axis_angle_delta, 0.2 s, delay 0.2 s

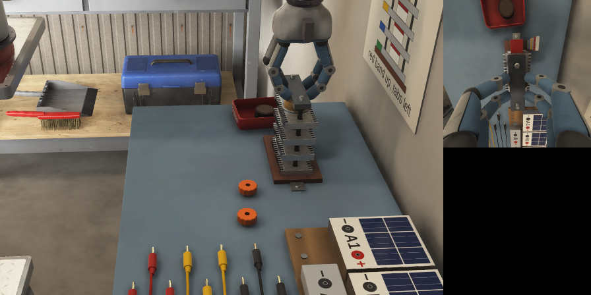R 828 -189 997, 1 0 -100, 100 1 1, 22, tips 19 -19 146, 18 20 146, -18 19 146, -18 -19 146. Camera 630 -1082 1455, 7 84 -54, 100 -7 1

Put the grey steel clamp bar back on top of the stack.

position: 0.0 0.0 -1.0; gripper: 1.2; thumb: 0.0 0.1 -0.1; index: 0.0 -0.2 -0.1; middle: 0.0 -0.2 -0.1; ring: 0.0 0.3 -0.1
